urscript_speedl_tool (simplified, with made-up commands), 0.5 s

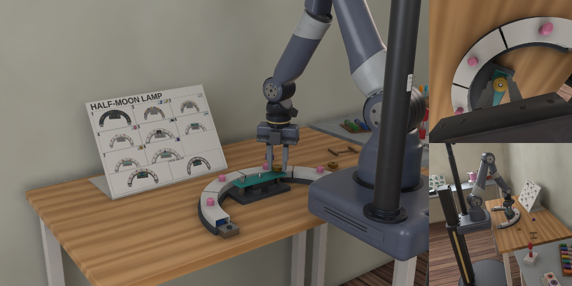R 169 542 1382, 0 100 0, 95 0 -31, 29. Base. Camera 612, 0 32 95, 100 1 0

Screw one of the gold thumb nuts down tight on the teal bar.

speedl(in_tool([0.000, 0.000, 0.000, -0.02, -0.01, 2.02]), a=5)
rq_move(202)
set_base([0.000, 0.000, 0.000])
